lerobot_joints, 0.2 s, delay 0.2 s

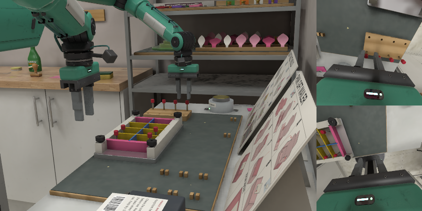R joints 88 25 -114 129 -108 72 -73, 360 -59 1000, 0 0 -100, 0 -100 0, 40. L joints 72 75 -103 102 79 -61 -61, 478 489 920, 0 -1 -100, -100 0 0, 27. Torso joints 790. Base. Camera 800 -799 1231, -31 92 -25, 95 31 -4
{"right_j1.pos": 87.6, "right_j2.pos": 25.2, "right_j3.pos": -113.6, "right_j4.pos": 128.6, "right_j5.pos": -107.9, "right_j6.pos": 72.2, "right_j7.pos": -73.2, "right_grip.pos": 36, "left_j1.pos": 72.3, "left_j2.pos": 75.5, "left_j3.pos": -102.8, "left_j4.pos": 101.7, "left_j5.pos": 78.6, "left_j6.pos": -61.4, "left_j7.pos": -60.6, "left_grip.pos": 25, "t1.pos": 789.7, "forward.pos": 0.0, "left.pos": 0.0, "turn_left.pos": 0.0}

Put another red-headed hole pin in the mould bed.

{"right_j1.pos": 87.6, "right_j2.pos": 25.2, "right_j3.pos": -113.6, "right_j4.pos": 128.6, "right_j5.pos": -107.9, "right_j6.pos": 72.1, "right_j7.pos": -73.2, "right_grip.pos": 36, "left_j1.pos": 72.1, "left_j2.pos": 75.6, "left_j3.pos": -102.2, "left_j4.pos": 98.5, "left_j5.pos": 80.2, "left_j6.pos": -61.3, "left_j7.pos": -64.3, "left_grip.pos": 25, "t1.pos": 789.7, "forward.pos": 0.0, "left.pos": 0.2, "turn_left.pos": 0.0}
